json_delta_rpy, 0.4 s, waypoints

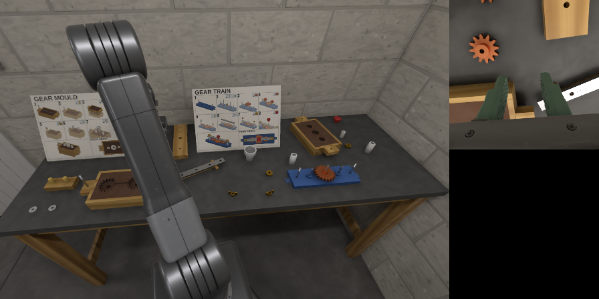R 610 73 133, 0 -1 -100, -18 -98 1, 38. Base. Camera -88 -22 705, 70 -20 -69, -27 -96 0

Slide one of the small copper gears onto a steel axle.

{"arm": {"position": {"x": 26.9, "y": 65.2, "z": -38.8}, "rotation": {"roll": 0.3, "pitch": -0.1, "yaw": 0.0}}}
